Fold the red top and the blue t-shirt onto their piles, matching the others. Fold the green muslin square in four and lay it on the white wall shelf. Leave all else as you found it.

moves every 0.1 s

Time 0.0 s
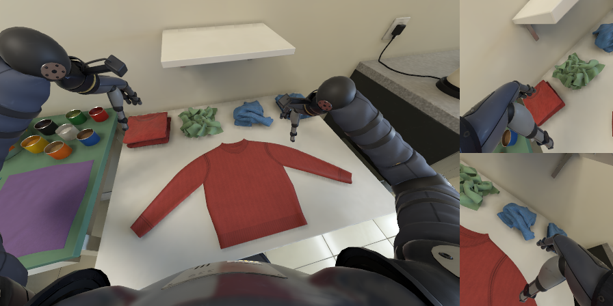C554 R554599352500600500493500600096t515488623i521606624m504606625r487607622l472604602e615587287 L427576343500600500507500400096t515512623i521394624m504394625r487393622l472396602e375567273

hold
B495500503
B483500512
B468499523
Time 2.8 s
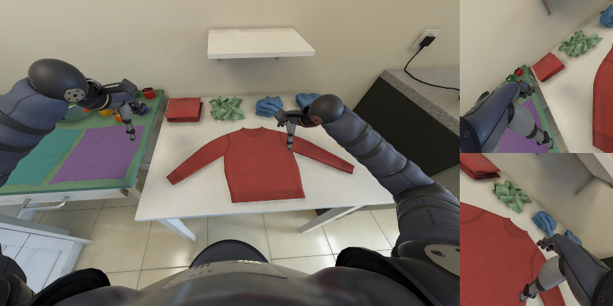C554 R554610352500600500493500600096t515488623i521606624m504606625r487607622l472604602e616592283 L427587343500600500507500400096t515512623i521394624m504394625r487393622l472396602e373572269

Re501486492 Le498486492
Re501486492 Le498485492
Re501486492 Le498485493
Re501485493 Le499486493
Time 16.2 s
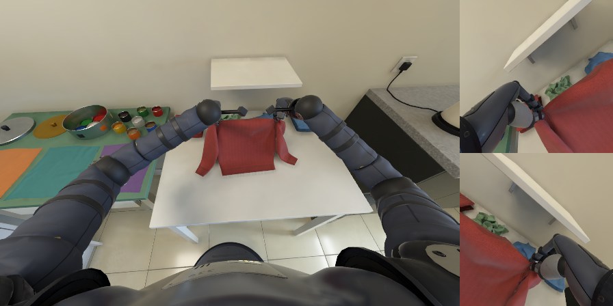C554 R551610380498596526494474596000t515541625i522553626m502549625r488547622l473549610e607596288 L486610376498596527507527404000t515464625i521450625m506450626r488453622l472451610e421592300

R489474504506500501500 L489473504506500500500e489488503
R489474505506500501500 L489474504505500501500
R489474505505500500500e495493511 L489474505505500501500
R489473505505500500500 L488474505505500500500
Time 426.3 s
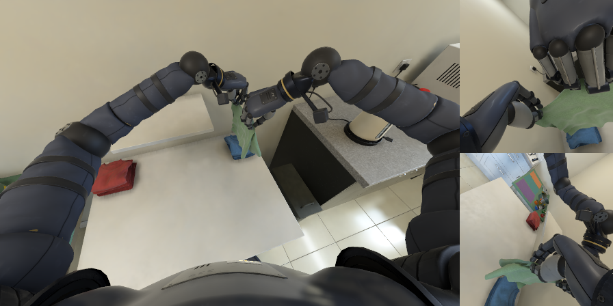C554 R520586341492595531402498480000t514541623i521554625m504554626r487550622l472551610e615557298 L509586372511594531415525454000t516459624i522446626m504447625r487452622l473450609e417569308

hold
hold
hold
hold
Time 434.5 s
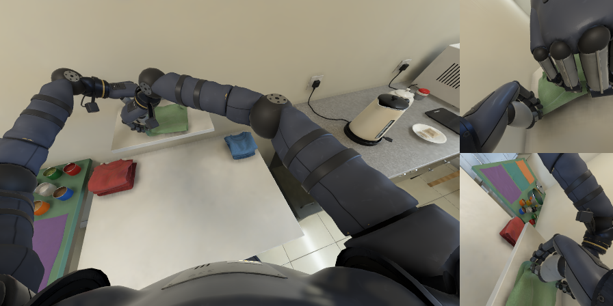C554 R423601352491595531402497480000t514541623i521554625m504554626r487549622l472551610e524556315 L412600383511594531415525453000t516459624i522446626m504447625r487452622l473450609e384575282

L500500500
hold
hold
R498501499 L497501499
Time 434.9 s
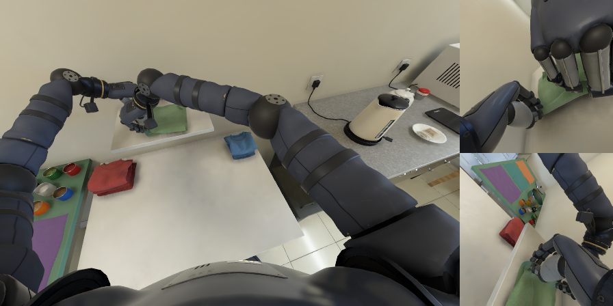C554 R422601352491594532402497480000t514541623i521554625m504554626r487549622l472551610e523556315 L412601383511594531415525453000t516459624i522446626m504447625r487452622l473450609e383575282

R495503498 L495503498
R493503498 L494504498
R493503498 L494503498
R494503498 L493503498
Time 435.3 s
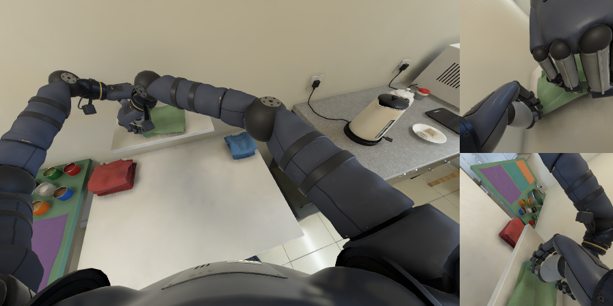C554 R419602351491594531402497480000t514541623i521554625m504554626r487549622l472551610e520557313 L410602382511594531415525453000t516459624i522446626m504447625r487452622l473450609e383575281

R495503498 L494503498
L497502499
hold
R500500500 L500500500
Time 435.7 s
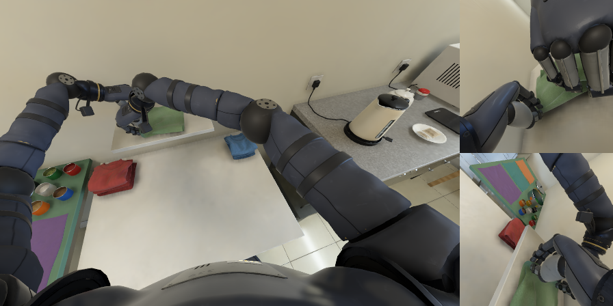C554 R418603351491594532402497480000t514541623i521554625m504554626r487549622l472551610e518558312 L408603382511594531415525453000t516459624i522446626m504447625r487452622l473450609e382575281

hold
Li499507498
Rt501502499i499500499m500501499r500505500l499505500 Lt500497499i499502499m500497500r500495501l499495500
Rt501492501i500508501m500509500r500514501l499510501 Lt499508500i499493500m500490500r499486501l498487501
Rt501485501i500513500m500512499r500517500l499518500 Lt499515501i499485500m500485500r500482500l499479500
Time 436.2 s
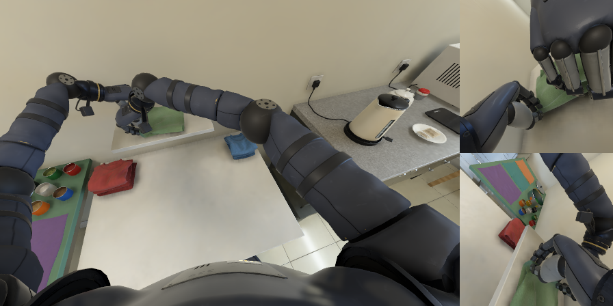C554 R418603350491594532402497480002t515540623i521556625m504557625r487554622l472555610e518558312 L408603382511594531415525453001t515460623i521445625m504444625r487447622l472445610e383575281

Rt501483501i500513501m500512500r501512500l501515500 Lt499517501i500485500m500487500r501487500l500485500
Rt500490500i500508500r501508499l501509499 Lt500511501i500491500r501491499l501492499
Rt500496500l501505499 Lt500504500l501497499
Rr500503500
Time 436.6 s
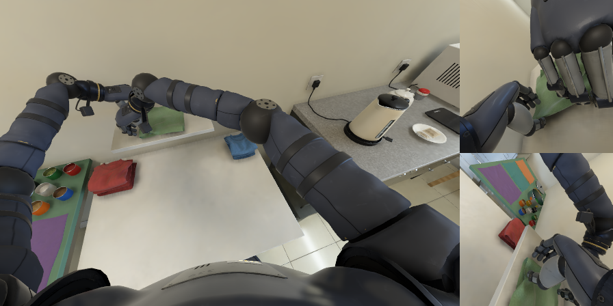C554 R418603350491594532402497480029t515525624i521569625m504569625r488568622l472570609e518558312 L408603382511594531415525453030t515475625i521431626m504431625r488432622l472430609e383575281

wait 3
R500499500
R499499499 L500499500
R499499499 L499499500
R499499499 L499498499
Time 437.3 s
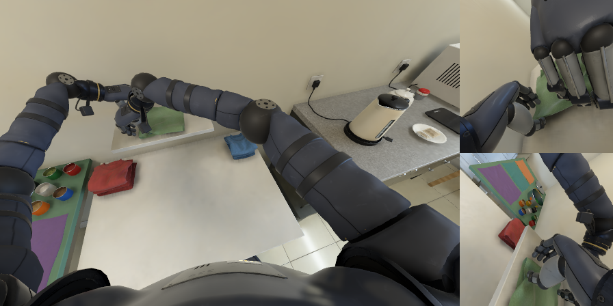C554 R418603350491594531402497480029t515525624i521569625m504569625r488569622l472572609e518558312 L408603382511594531415525453030t515475624i521431626m504431625r488431621l472429609e383575281

R499498500 L499498499
R499497500 L499498499
R500494499 L498495499
R500491498 L498491498
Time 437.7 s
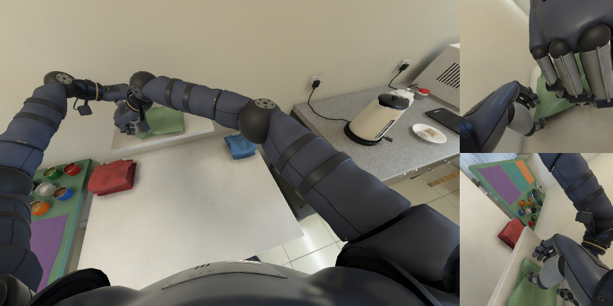C554 R417602350491594531402497480029t515525624i521569625m504569625r488569622l472572609e518557312 L407602381511594531415525453030t515475624i521431626m504431625r488431621l472429609e382575281

R500486498 L498487497
R500483497 L497484496
R501483496499501500500e503487502 L496484496499499500500
R503485496499502500500 L495486495499497500500
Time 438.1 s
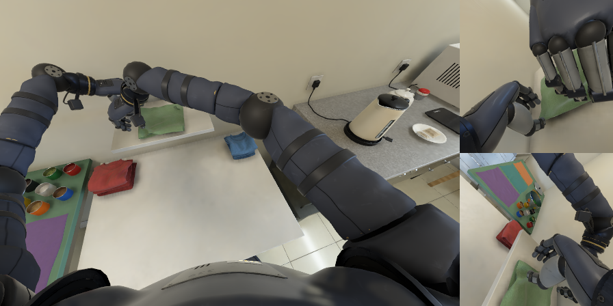C554 R417595349491595531402497481029t515525624i521569625m504569625r488569622l472572609e518553312 L405595380511595531416525452030t515475624i521431626m504431625r488431621l472429609e381572280

R507487495498504501500 L494489492498496500500
R511488493497505501500 L493489489498495500500
R516488490496506501500 L491490487497494500500
R520488488497506501500 L489490484497494500500
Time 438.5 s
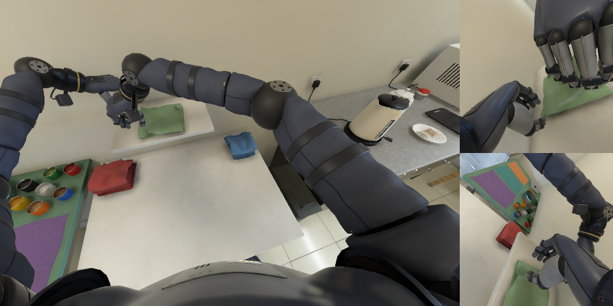C554 R422590346492596528401495488029t515525624i521569625m504569625r488569622l472572609e525549315 L402591376508595529420523445030t515475624i521431626m504431625r488431621l472429609e377570275

R524489485497506502500 L488491481497495500500
R527489483496506502500 L487491479497495499500e486491478
R530490482496506501500 L485492477497494499500
R529491483497506501500e531488506 L485492478498495500500
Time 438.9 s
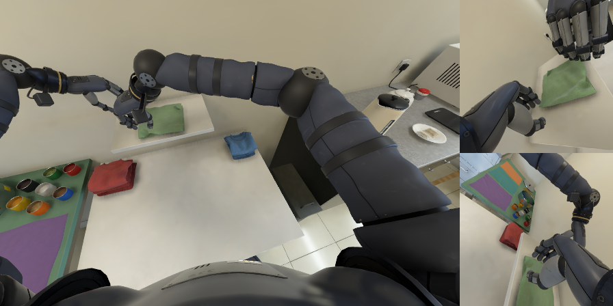C554 R433585339492597524400492497029t515525624i521569625m504569625r488569622l472572609e539545320 L396587367507597525425521438030t515475624i521431626m504431625r488431621l472429609e371567266

R519495489e520491503 L491496486499497500500
Re507497501 L497498495
R500500500499500499500
hold
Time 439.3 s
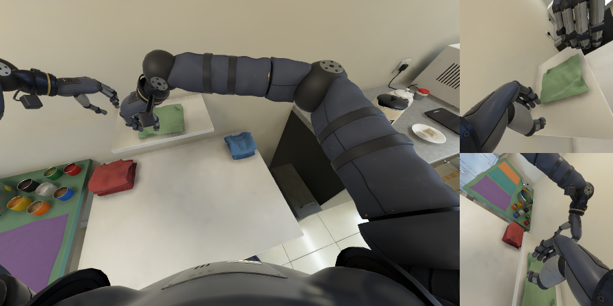C554 R438584336492597524400491500029t515525624i521569625m504569625r488569622l472572609e544543321 L393586363506597525426521436030t515475624i521431626m504431625r488431621l472429609e369566263

hold
hold
hold
R501499500 L501499499
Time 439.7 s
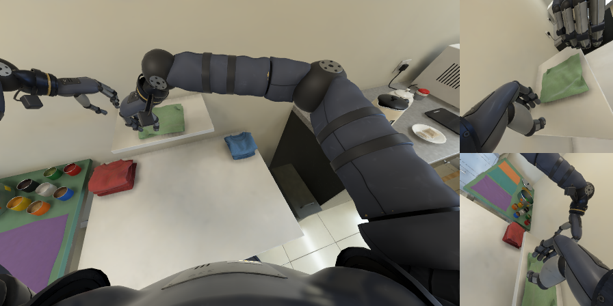C554 R438584336492597523400492501029t515525624i521569625m504569625r488569622l472572609e544543321 L394587363506597525426521436030t515475624i521431626m504431625r488431621l472429609e370566263

R501499500 L501499499
hold
hold
R503501499500502502500t500491500i500508500m500509500r500509500l500508500
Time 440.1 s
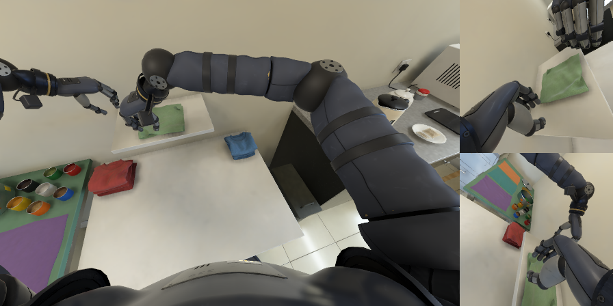C554 R438584336493597523400492501029t515525624i521569625m504569625r488569622l472572609e545543320 L394586363506597525426521436030t515475624i521431626m504431625r488431621l472429609e369566262

R506503497500505503500t500483500i500517500m500516500r500513500l500516500
R509505495499508505500t500479500i500520500m500517500r500519500l501517500
R512506494499511506500m500514500r500514500l501511499
R514509495499513507500r500509500
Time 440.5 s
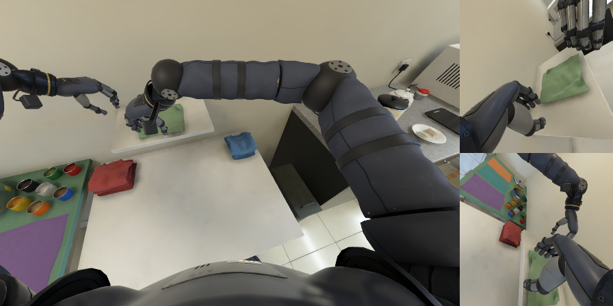C554 R441586334489597523402486512067t515505624i521588626m504587625r488588622l473590609e550543321 L394586363506597525426521436030t515475624i521431626m504431625r488431621l472429609e369566262

R513509494499514508500t500498500i500502500l500503499e517504501
R512510494499514508500l500502500
R512510496499514508500
R511511497499514508500l499500500
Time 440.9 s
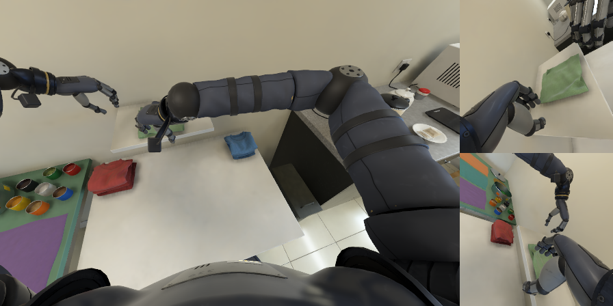C554 R446589332482595525409474532073t515503624i521591625m504590625r488591622l473592608e557547322 L394585363506597525426521436030t515475624i521431626m504431625r488431621l472429609e369566263

R511511497499515508500l499501500
R510511498499515508500
R509511499499514508500l500502499
R509512500499514508500
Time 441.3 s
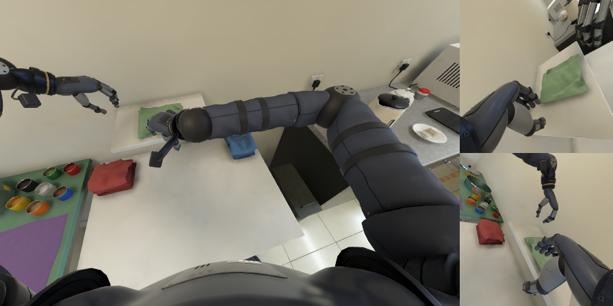C554 R450594332476593528422464551072t515503624i521591625m504590625r488591622l472592608e561557322 L394585363506597525426521436030t515475624i521431626m504431625r488431621l472429609e369566263

R508512500499514508500 L500500500
R507512500499514508500
R507512501500514507500l500499500e497522496
R506513501502512506500e496518496
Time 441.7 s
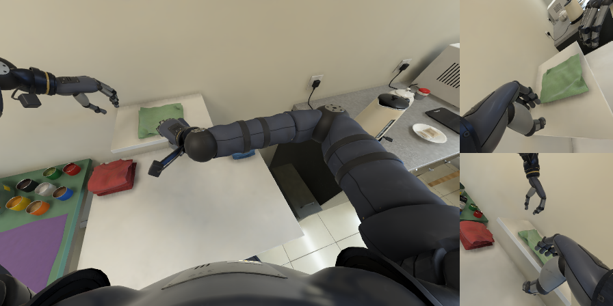C554 R453598332472591532437458565072t515503624i521591625m504590625r488591622l472593608e561568320 L394586363506597525426521436030t515475624i521431626m504431625r488431621l472429609e369566263

R505514502504511504500l500499501e494518496
R505515504505510503500e494517496
R504515505506510503500e493516496
R502514506506509504500l500501500
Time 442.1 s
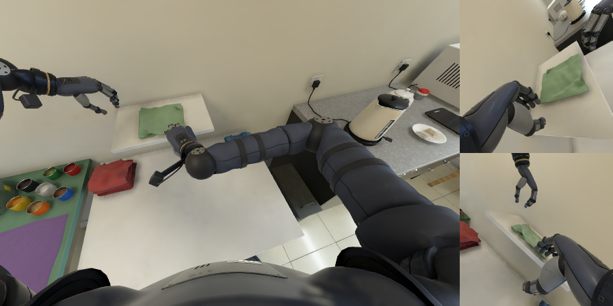C554 R455605334472586543453449571072t515503624i521591625m504590625r488591622l472592608e559575319 L394586363506597525426521436030t515475624i521431626m504431625r488431621l472429609e369566263

R501514506505508503500
R501510505503507502500
R501507503502505501500
hold
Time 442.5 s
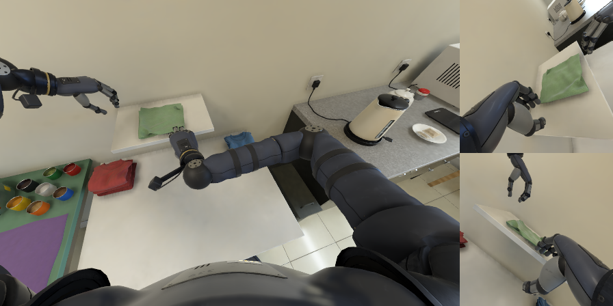C554 R456609337474582550462443573072t515503624i521591626m504590625r488591622l472592608e556581317 L394586363506597525426521436030t515475624i521431626m504431625r488431621l472429609e369566262

hold
hold
hold
R500501501
hold
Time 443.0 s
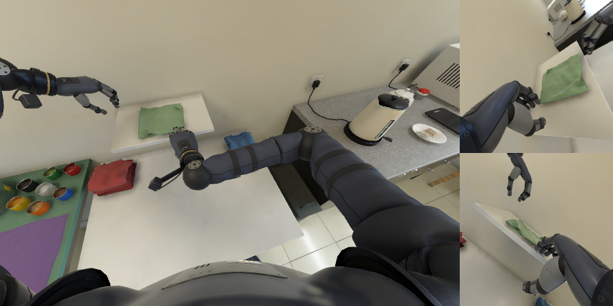C554 R456610337474582551462443573072t515503624i521591626m504590625r488591622l472592608e556581317 L394586363506597525426521436030t515475624i521431626m504431625r488431621l472429609e369566263

R500501501
hold
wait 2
R500500501
R499501502
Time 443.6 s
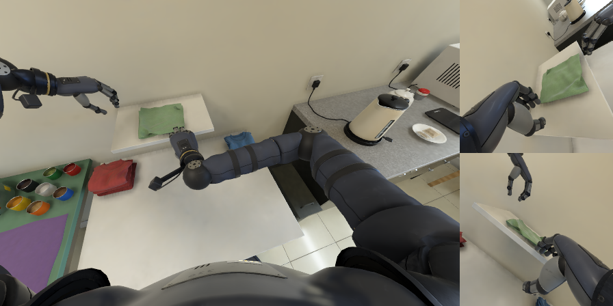C554 R456610337474582551462443573072t515503624i521591626m504590625r488591622l472592608e556581317 L394586363506597525426521436030t515475624i521431626m504431625r488431621l472429609e369566263

R499502505
R498502506
R498501507
R498500507
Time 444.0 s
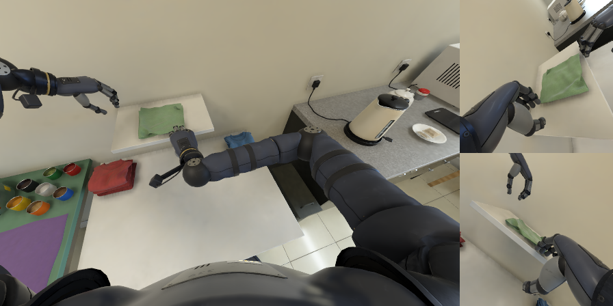C554 R455611339474582551462443573072t515503624i521591626m504590625r488591622l472592608e556581317 L394586363506597525426521436030t515475624i521431626m504431625r488431621l472429609e369566262

R498500507
R497499507e498495502
R497499507
R497500507
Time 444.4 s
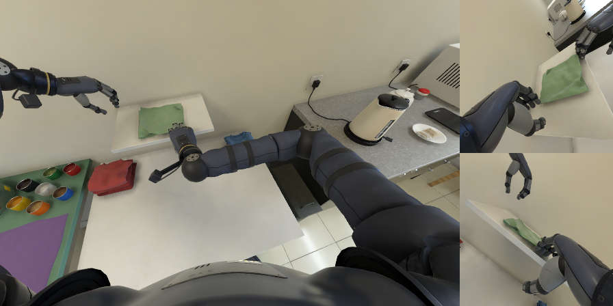C554 R454611343474582551462443573072t515503624i521591626m504590625r488591622l472592608e555580317 L394586363506597525426521436030t515475624i521431626m504431625r488431621l472429609e369566263

R497500507
R498499507
R498499505
R499500503
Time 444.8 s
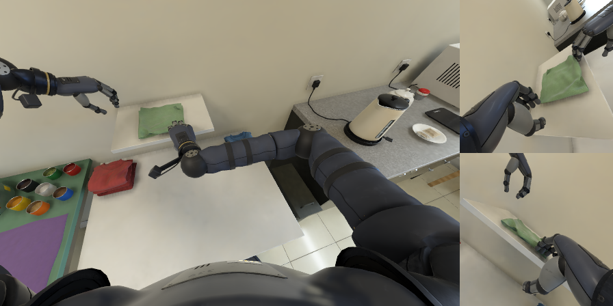C554 R453611346474582551462443573072t515503624i521591626m504590625r488591622l472592608e555580317 L394586363506597525426521436030t515475624i521431626m504431625r488431621l472429609e369566263

R499500502
hold
hold
hold
hold
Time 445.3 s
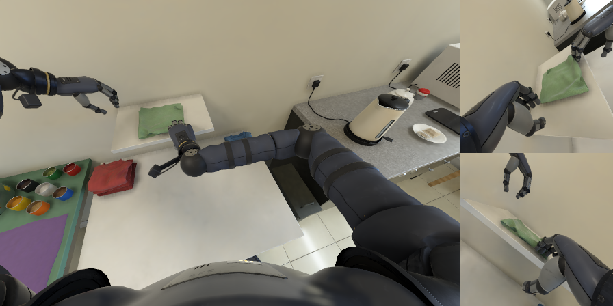C554 R452611346474582551462443573072t515503624i521591626m504590625r488591622l472592608e554580317 L394586363506597525426521436030t515475624i521431626m504431625r488431621l472429609e369566263

R502500495
R503500491
R505499489
R506499487
